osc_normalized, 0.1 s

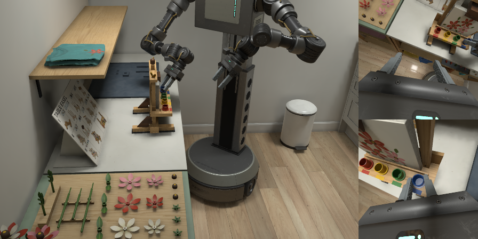R 488 -134 931, 64 -24 -73, -34 -94 1, 28. L 536 220 1074, 46 -43 -78, -67 -74 1, 82. Base. Camera 1839 905 1734, -71 -49 -51, -57 82 1

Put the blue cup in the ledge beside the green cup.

[0.002, -0.002, -0.014, 0.000, 0.000, 0.000, 0.57, 0.000, 0.000, 0.000, 0.000, 0.000, 0.000, -0.49, 0.000, 0.000, 0.000]
